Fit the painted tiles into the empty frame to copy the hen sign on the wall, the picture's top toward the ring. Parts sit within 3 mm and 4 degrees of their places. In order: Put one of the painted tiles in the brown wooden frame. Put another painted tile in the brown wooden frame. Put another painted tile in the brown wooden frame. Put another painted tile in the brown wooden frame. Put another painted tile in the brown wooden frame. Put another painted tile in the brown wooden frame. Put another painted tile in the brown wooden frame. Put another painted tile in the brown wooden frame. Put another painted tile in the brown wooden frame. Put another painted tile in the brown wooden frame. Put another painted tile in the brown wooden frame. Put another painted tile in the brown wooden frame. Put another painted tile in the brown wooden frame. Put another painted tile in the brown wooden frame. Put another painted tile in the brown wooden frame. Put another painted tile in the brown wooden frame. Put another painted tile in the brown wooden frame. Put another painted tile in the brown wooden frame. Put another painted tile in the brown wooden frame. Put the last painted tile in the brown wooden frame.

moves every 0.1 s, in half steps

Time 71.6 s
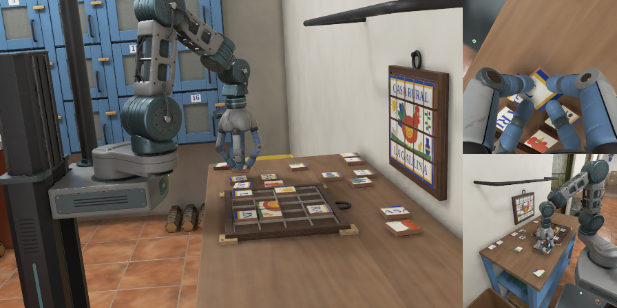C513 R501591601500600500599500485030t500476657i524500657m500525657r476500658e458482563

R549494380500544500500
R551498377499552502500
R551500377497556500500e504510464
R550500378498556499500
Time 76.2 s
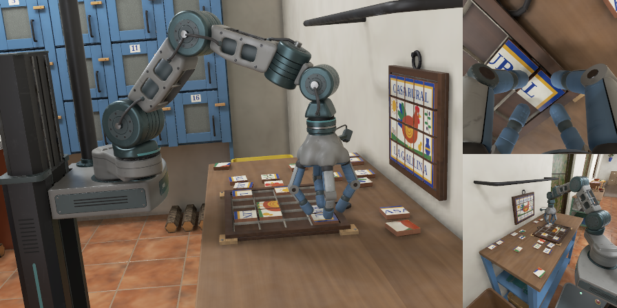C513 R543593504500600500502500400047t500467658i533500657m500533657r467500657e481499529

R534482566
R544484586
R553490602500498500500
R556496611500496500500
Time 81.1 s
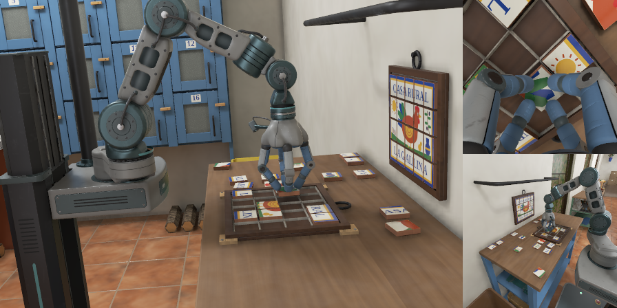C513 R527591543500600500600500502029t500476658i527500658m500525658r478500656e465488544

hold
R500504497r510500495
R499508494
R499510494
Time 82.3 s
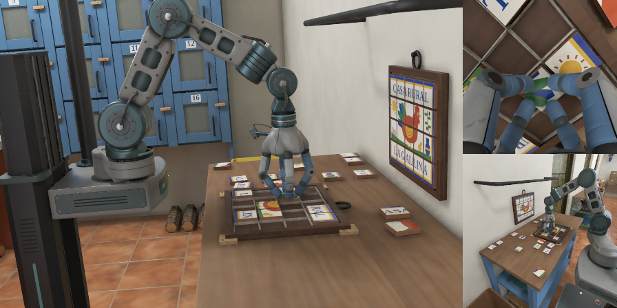C513 R527596542500600500600500502029t500476658i527500658m500525658r478500656e467490544

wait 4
R500498500
Rt500507496i488500494m500488494r508500496
R500498500t500494499i502500498m500503498r494500499
R500496500t500483500i514500500m500516500r481500501
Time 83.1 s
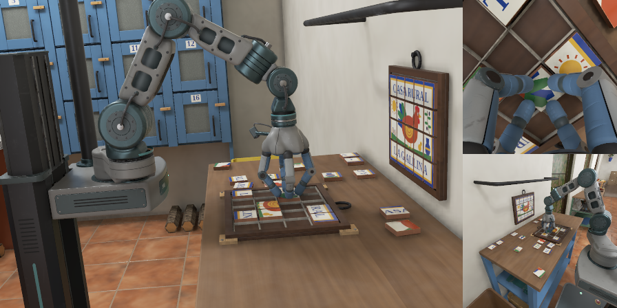C513 R527595542500600500600500502032t500474656i527500656m500525656r476500656e467489544

R500494503t500481501i518500501m500520501r478500502
R504490508t500485501i516500501m500517501
R514486525500496500500i508500500m500508500
R523484544500492500500
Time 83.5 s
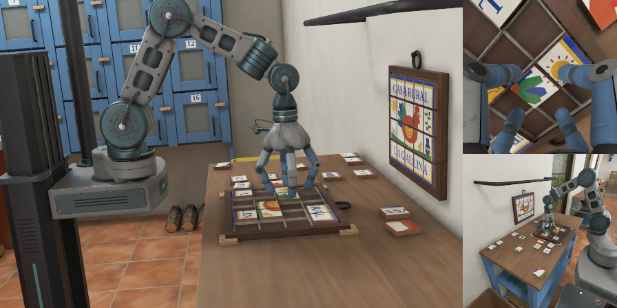C513 R529593546500600500600500504069t500456658i544500658m500544658r456500658e467489545

R535484567500488500500
R548484588500486500500
R556490604500482500500
R560496612500476500500
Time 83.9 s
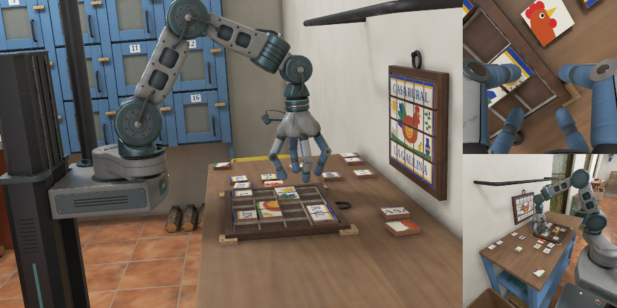C513 R539590565500600500599500516070t500455658i545500657m500544658r456500658e475490553

R559498614500472500500
R559500614500468500500
R561500615500464500500
R561500615500462500500
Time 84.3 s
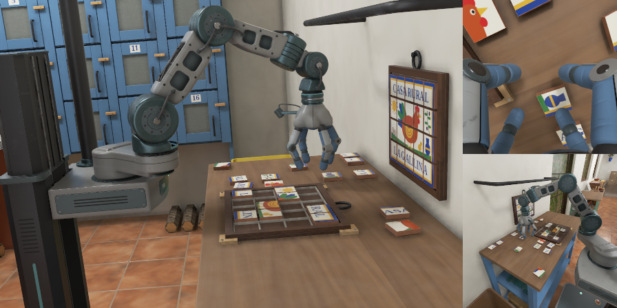C513 R552590590499600500592501539070t500455658i545500657m500544658r456500658e488496567

R561502615501462498500e557544568
R559502614501464498500
R559500614501466498500
R561500615500470497500
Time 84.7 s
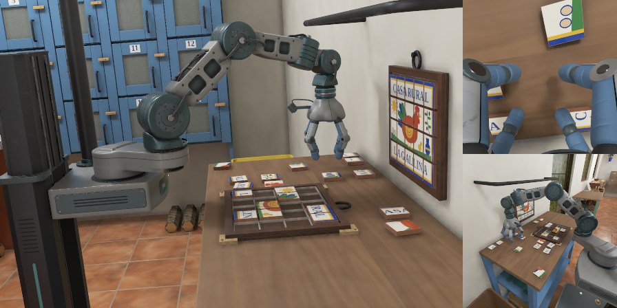C513 R565590614499600500578501562070t500455658i545500657m500544658r456500658e501505583

R561502615500474497500
R558506608501480498500
R550514595501484498500
R541522576501486498500
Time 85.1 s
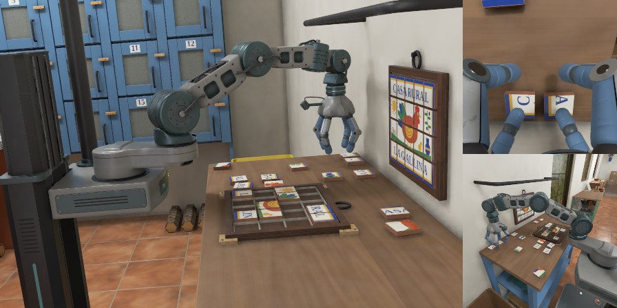C513 R577592636499600500568501573070t500455658i545500657m500544658r456500658e512518602

R529526553500492497500
R518528530500496497500
R510524514
R505516503
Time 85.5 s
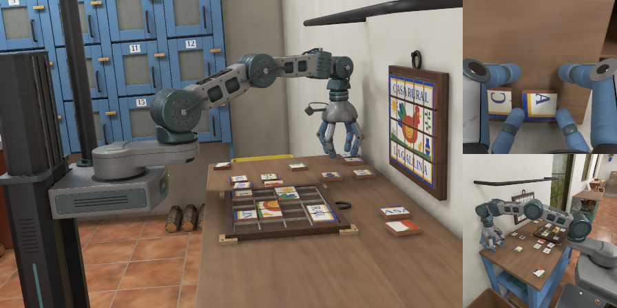C513 R580597642500600500566500575070t500455658i545500657m500544658r456500658e516527610

R503508500
hold
R498500499
hold
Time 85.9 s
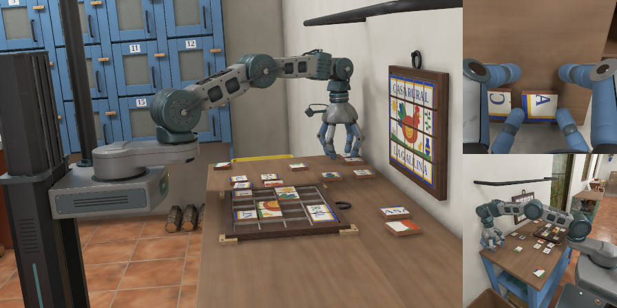C513 R580598642500600500566500575070t500455658i545500657m500544658r456500658e516527610

R500500500
Rt500507500i494500500m500494500r507500500
R499500502t500513500i488500500m500487500r513500500
R497500500i488500500
Rt500503499i495500499m500494498r507500498
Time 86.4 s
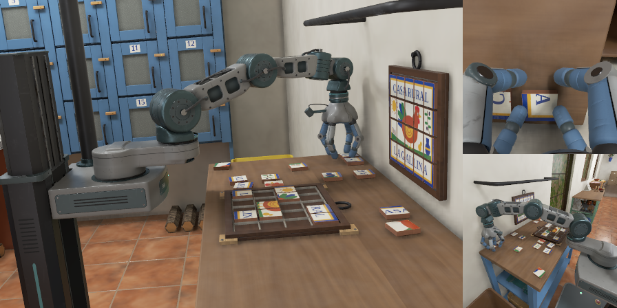C513 R580598642500600500566500575054t500466658i535500658m500539659r461500659e515527610

R494502501t500502498i494500497m500490496r511500496
R493502503t500504497i492500496m500485494r515500494
R492502501m500485495
R487500501
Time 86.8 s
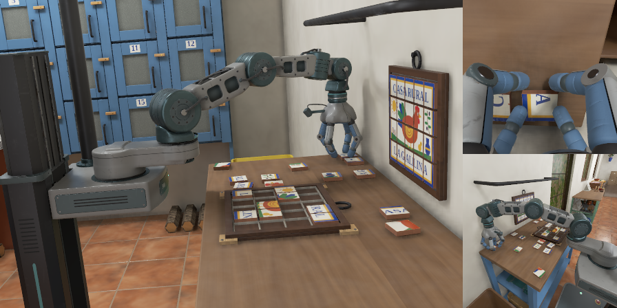C513 R579598642500600500566500575050t500470655i528500654m500539658r461500658e515526610

R482500502
R479500505
R478500506
R478500506e489494492
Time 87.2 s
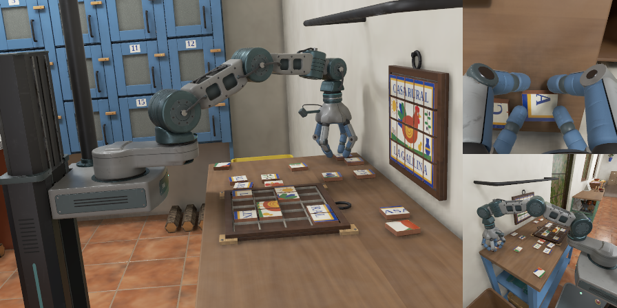C513 R575598643500600500566500575049t500471655i526500654m500539658r461500658e512522609

R480500503e490496490
R486500502e493494495
R490500503
hold
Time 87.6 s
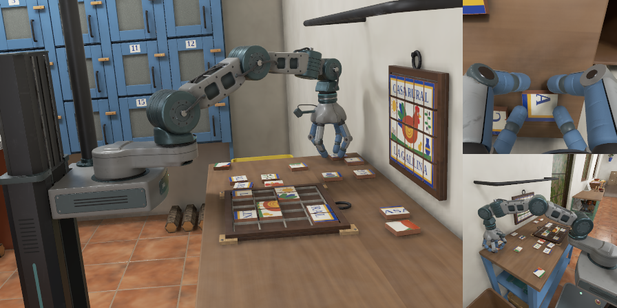C513 R572598644500600500566500575049t500471655i526500654m500539658r461500658e511521607

hold
hold
hold
R498498499t500498501i503500501m500489496r511500496
R498496499t500492502i510500503m500496498r504500498
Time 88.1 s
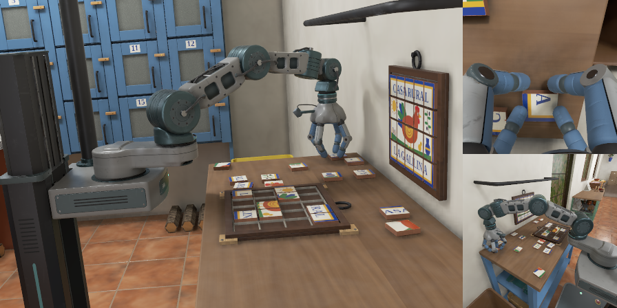C513 R571598644500600500566500575050t500470655i526500654m500539658r461500658e510521607

R500496500t500489503i514500504m500501500r498500500
R502494501t500491502i512500503m500502500r497500500
R502490501500506500500t500495501m500503500r497500500
R506488499500518500500m500502500r498500500
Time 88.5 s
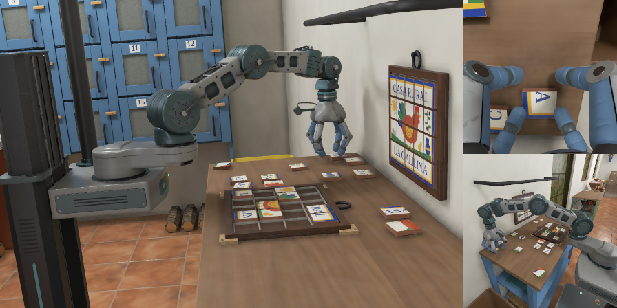C513 R572596644500600500569500573063t500459658i540500657m500541658r459500658e510520607

R513490499500534500500i502500500
R519496501500552500500
R520498502500566500500
R522500501500570500500
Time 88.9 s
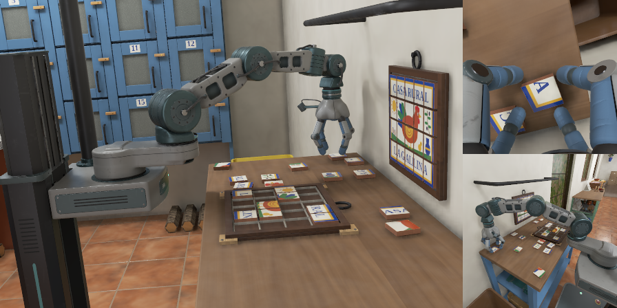C513 R576595644500600500592500540064t500459658i542500657m500542658r458500658e512522609

R522504501500564500500
R517508500500550500500
R512512501501534498500
R506512499501518498500
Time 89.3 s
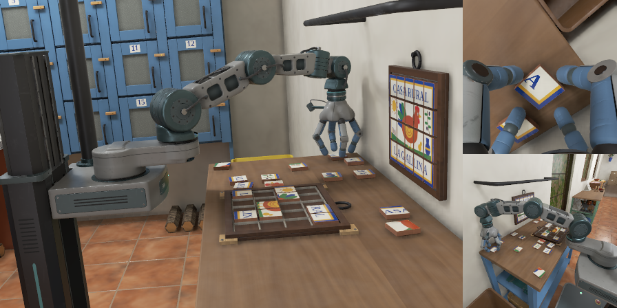C513 R579597644500600500600500507064t500459658i542500657m500542658r458500658e515525612

R502510501
R500506500
hold
hold
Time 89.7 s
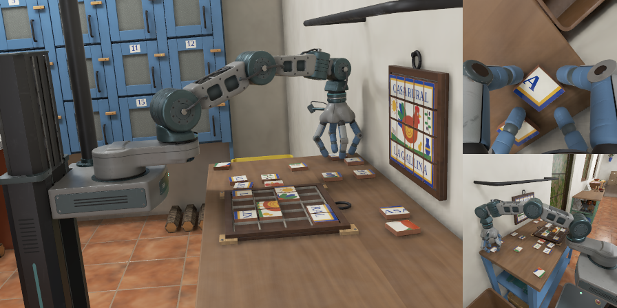C513 R579598644500600500600500506064t500459658i542500657m500542658r458500658e515525612

hold
Rt500506500i494500500m500494500r506500500
Rt500512500i488500500m500488500r512500500
Rt500512500i488500500m500488500r512500500
Rt500513500i488500500m500488500r513500500
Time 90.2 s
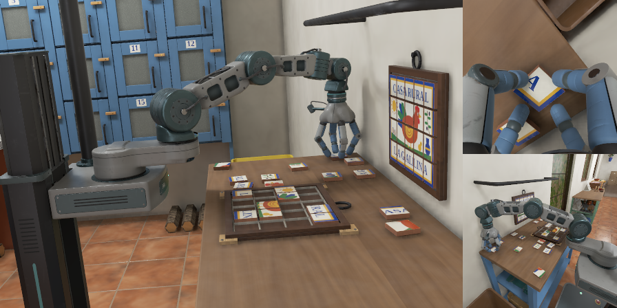C513 R579598644500600500600500507044t500469658i532500658m500532658r468500658e515525612

Rt500501500i491500500m500491500
Rt500505498i494500498m500493498r507500498
Rt500508497i490500496m500490496r510500496
Rt500509497i491500496m500491496r510500496
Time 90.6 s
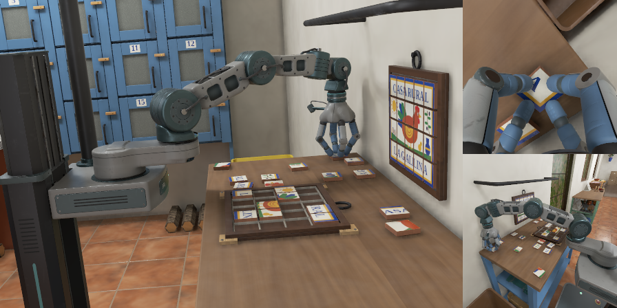C513 R579598644500600500600500507030t500475657i525500657m500524657r476500657e515525612

R499500502t500508498i490500496m500490496r510500496
R500496500t500508497i488500495m500489495r511500495
R498490499t500509496i487500494m500488494r512500494
R495480489500502500500t500510496i486500494m500486494r513500494
R487474476500506500500t500511495i485500493m500485493r515500493
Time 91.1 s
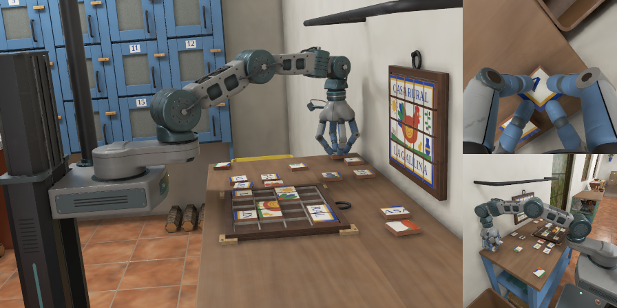C513 R578596644500600500600500506030t500476657i525500657m500524657r476500657e514523611

R477474454500510500500i484500493m500484493r516500493e481456454
R465476433500514500500t500512495i483500492m500483492r517500492e471442437
R452480409500518500500e459434419
R442484395499524502500
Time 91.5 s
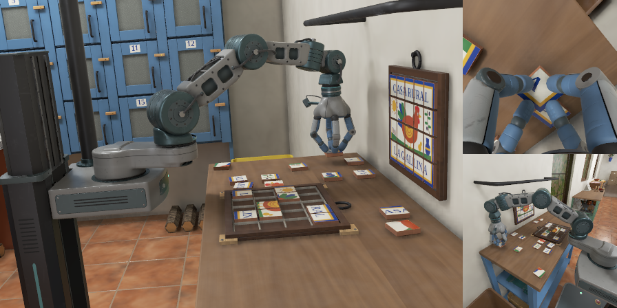C513 R571591630501600500600499496030t500476657i525500657m500524657r476500657e508512598

R438492387500530503500
R437496386502534501500
R437498386502538501500
R437498386500542503500
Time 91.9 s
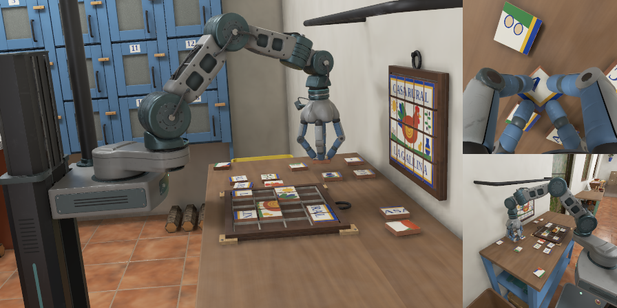C513 R560590609501600500597499476030t500476657i525500657m500524657r476500657e495499579

R437500386500544503500
R438500384499546502500
R438498384499546502500
R438500387499546502500
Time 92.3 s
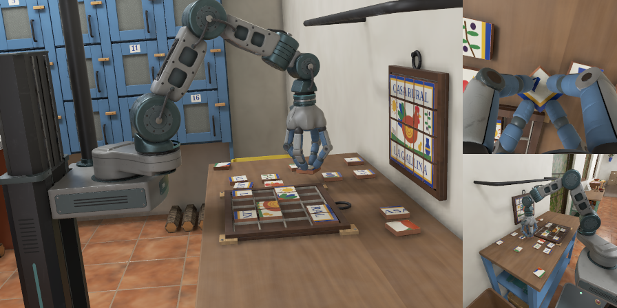C513 R544590581501600500581499442030t500476657i525500657m500524657r476500657e483491564

R438500387500546503500e442482436
R438500384500546503500e441484438
R438498384499546502500e442486444
R438498387499546502500
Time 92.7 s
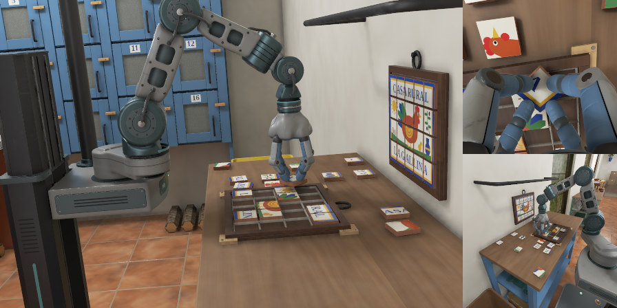C513 R531590557500600500557500418030t500476657i525500657m500524657r476500657e470487551

R438500387499546502500
R438500384500544500500
R438500384500540500500
R437500386499536502500
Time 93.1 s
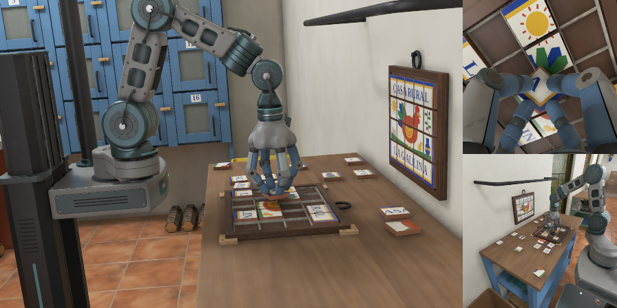C513 R517590532501600500527500404030t500476657i525500657m500524657r476500657e458485542

R438502387499530502500
R442504392499526502500
R447504406500520500500
R457504423500516500500
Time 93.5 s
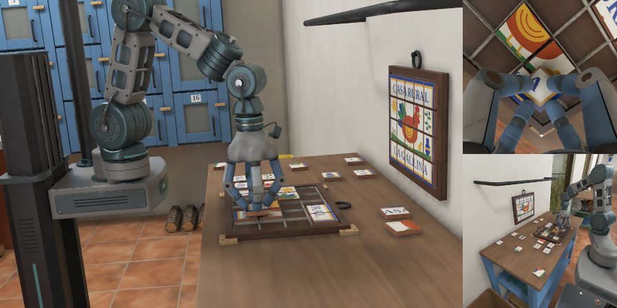C513 R505591510500600500508500400030t500476657i525500657m500524657r476500657e451484534

R471504447499510502500
R483502468499506502500
R493500485
R496500495498502499500
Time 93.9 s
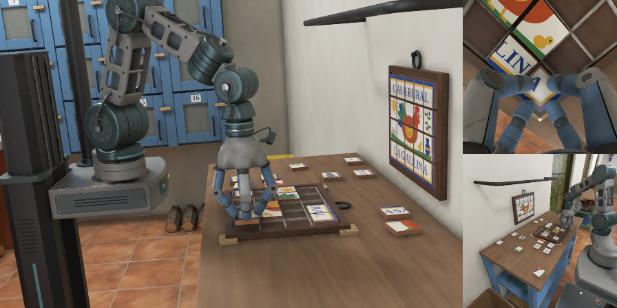C513 R500591502500600500502500400030t500476657i525500657m500524657r476500657e449485531

hold
hold
hold
R502504501
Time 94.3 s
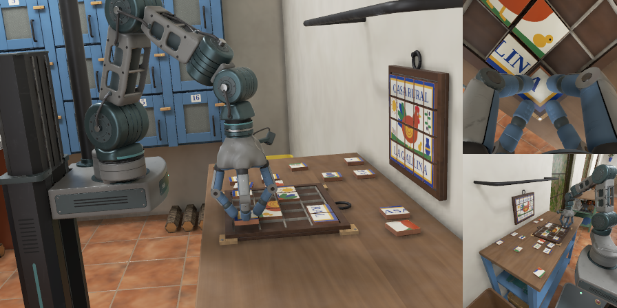C513 R500592502500600500502500400030t500476657i525500657m500524657r476500657e449485531

R502508501
R502510501
R500510500
R500510500e501506491
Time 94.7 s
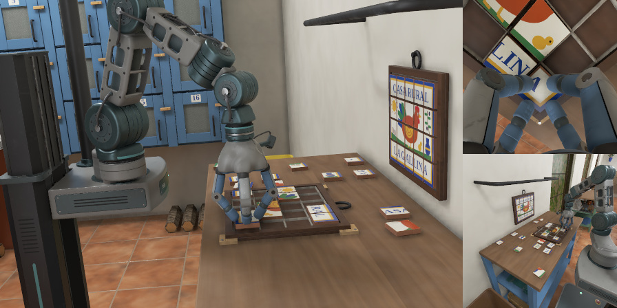C513 R501594502500600500502500400030t500476657i525500657m500524657r476500657e450485531

R500510500
R500510500
R502510501
R500506500
